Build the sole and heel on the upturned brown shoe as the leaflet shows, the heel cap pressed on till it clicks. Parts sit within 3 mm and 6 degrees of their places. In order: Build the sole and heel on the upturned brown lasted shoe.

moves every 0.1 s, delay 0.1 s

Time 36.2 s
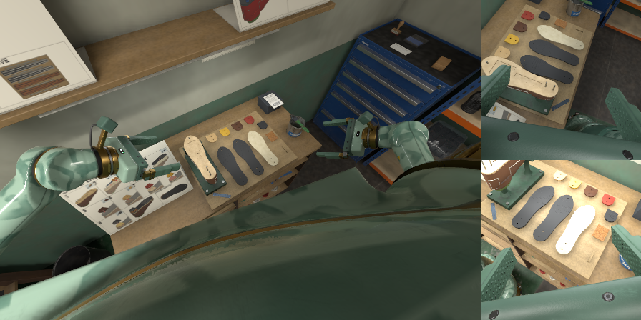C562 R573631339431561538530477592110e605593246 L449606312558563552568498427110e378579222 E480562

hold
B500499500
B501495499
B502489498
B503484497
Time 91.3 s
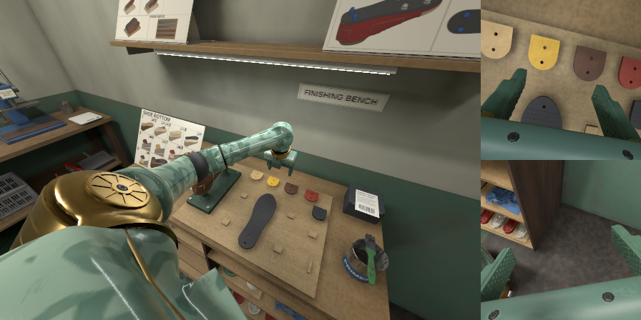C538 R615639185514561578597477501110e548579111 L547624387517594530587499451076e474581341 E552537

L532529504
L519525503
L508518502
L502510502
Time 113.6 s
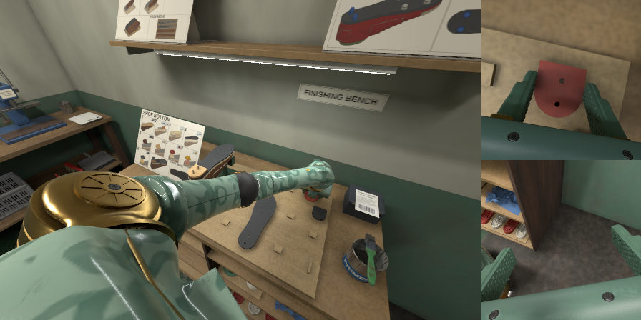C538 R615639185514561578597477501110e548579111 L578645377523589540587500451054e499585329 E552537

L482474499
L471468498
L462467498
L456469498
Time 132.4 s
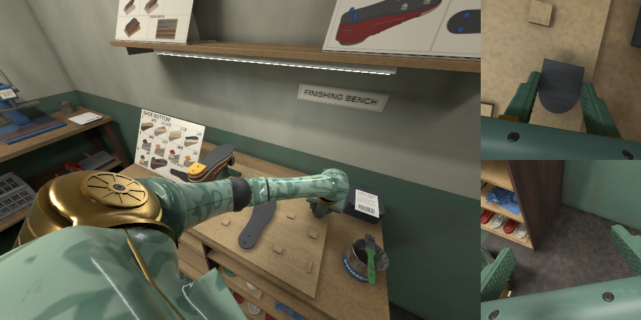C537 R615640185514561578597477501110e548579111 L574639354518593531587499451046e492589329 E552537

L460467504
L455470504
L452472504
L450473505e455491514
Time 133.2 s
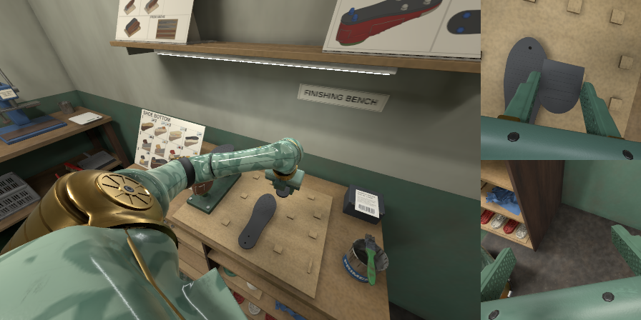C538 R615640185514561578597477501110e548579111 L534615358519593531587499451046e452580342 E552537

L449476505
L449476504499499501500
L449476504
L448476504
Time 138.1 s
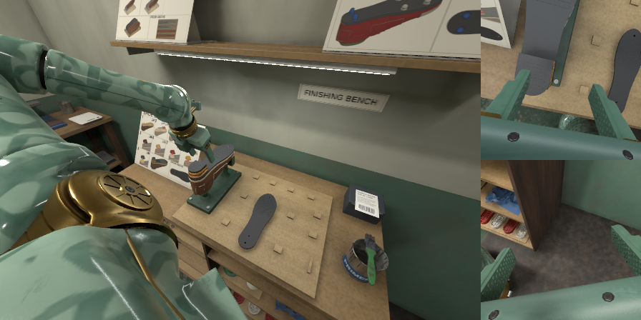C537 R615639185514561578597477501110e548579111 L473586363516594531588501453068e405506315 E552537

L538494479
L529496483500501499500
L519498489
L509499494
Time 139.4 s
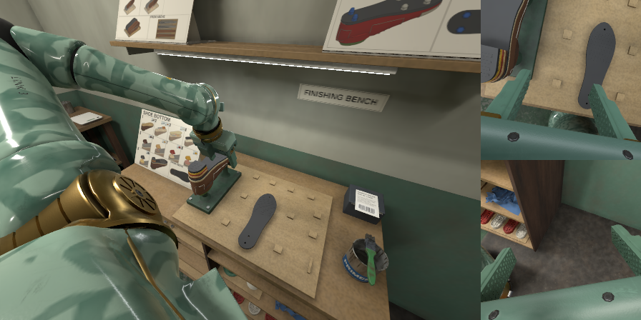C537 R615639185514561578597477501110e548579111 L487584355517594531588500452068e411507323 E552537

done
